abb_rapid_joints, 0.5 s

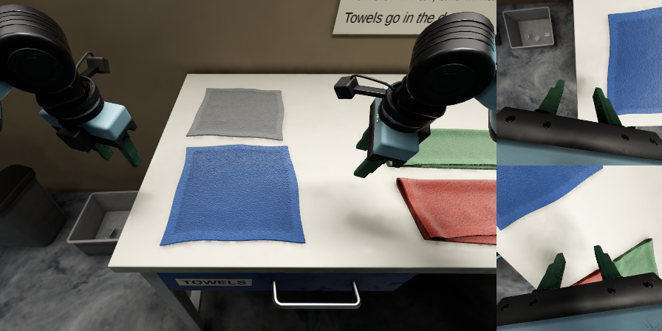R joints 133 48 -90 113 84 -87 -9, 534 -212 917, 28 1 -96, 92 -28 27, 50. L joints 128 50 -84 109 85 -92 44, 538 238 917, 22 0 -98, -26 -96 -6, 50. Torso joints 316. Base. Head 0 46. Camera 223 0 1218, 70 0 -72, 0 -100 0
T_ROB_R: MoveAbsJ [132.7,47.9,-90.1,112.8,84.0,-86.8,-8.8], vmax, fine, tool0;
T_ROB_R: g_MoveTo 49.8;
T_ROB_L: MoveAbsJ [127.7,49.5,-83.7,109.0,85.3,-92.1,43.8], vmax, fine, tool0;
T_ROB_L: g_MoveTo 49.6;
Set_torso [316.3];
Set_base [0.0,0.0,0.0];
Set_head [0.0,45.9];

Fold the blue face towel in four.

T_ROB_R: MoveAbsJ [130.9,41.3,-90.5,107.3,86.1,-87.7,-11.9], vmax, fine, tool0;
T_ROB_R: g_MoveTo 46.8;
T_ROB_L: MoveAbsJ [126.8,44.4,-85.2,105.2,86.6,-92.4,25.7], vmax, fine, tool0;
Set_base [-0.1,0.0,0.0];
